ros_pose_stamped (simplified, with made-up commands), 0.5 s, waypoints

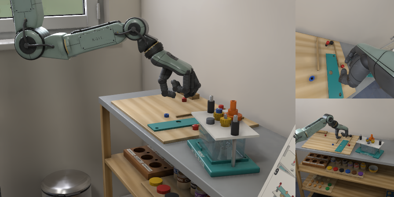R 521 -226 101, 4 -4 -100, 82 -57 6, 12, tips 22 34 129, 24 79 130, 8 52 89, -13 48 80. Camera 3 -1412 477, 31 91 -28, 94 -33 -1
pose: {position: {x: 0.5213, y: -0.2263, z: 0.1006}, orientation: {x: 0.885, y: 0.464, z: 0.010, w: 0.026}}
gripper: {position: 0.0123}
thumb: {thumb_x: 0.0222, thumb_y: 0.0342, thumb_z: 0.1290}
index: {index_x: 0.0236, index_y: 0.0787, index_z: 0.1304}
middle: {middle_x: 0.0079, middle_y: 0.0525, middle_z: 0.0892}
ring: {ring_x: -0.0134, ring_y: 0.0483, ring_z: 0.0797}

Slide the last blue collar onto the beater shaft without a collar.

pose: {position: {x: 0.5170, y: -0.1374, z: 0.0388}, orientation: {x: 0.712, y: 0.701, z: 0.019, w: 0.019}}
index: {index_x: 0.0236, index_y: 0.0787, index_z: 0.1303}
middle: {middle_x: 0.0079, middle_y: 0.0523, middle_z: 0.0897}
ring: {ring_x: -0.0135, ring_y: 0.0483, ring_z: 0.0798}
